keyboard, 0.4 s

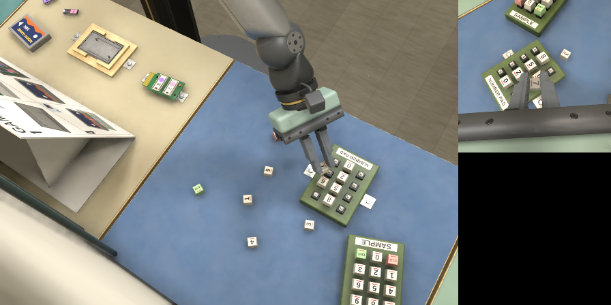R 85 742 312, 30 73 -61, -90 -1 -45, 15. Base. Camera 822, -10 90 42, 99 11 0

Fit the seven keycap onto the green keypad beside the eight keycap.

> d23 f2 s52 i2 q22 j2 x15
